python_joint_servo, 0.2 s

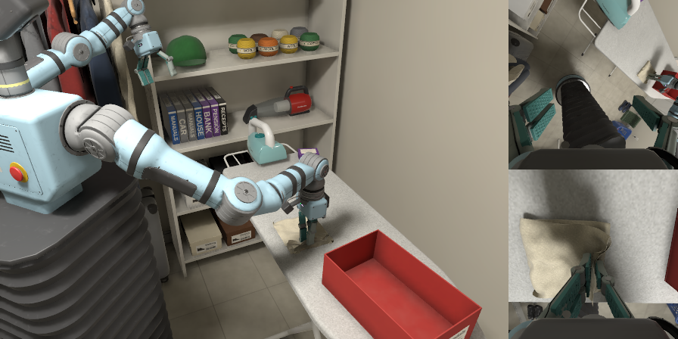R joints 14 57 66 55 -91 25, 324 -559 905, 0 1 -100, -71 -71 -1, 7. L joints 100 -13 17 25 -114 15, 520 17 1235, -8 -34 -94, -12 -93 35, 120. Torso joints 428. Camera -481 -766 1624, 78 36 -52, 40 -92 -3
right.servo_j([0.244, 0.998, 1.158, 0.960, -1.580, 0.441])
right.gripper.move(0.007)
left.servo_j([1.738, -0.220, 0.288, 0.438, -1.991, 0.267])
left.gripper.move(0.120)
torso.move(0.428)

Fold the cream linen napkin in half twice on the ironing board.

right.servo_j([0.243, 0.999, 1.164, 0.957, -1.585, 0.445])
right.gripper.move(0.029)
left.servo_j([1.737, -0.220, 0.291, 0.438, -1.992, 0.268])
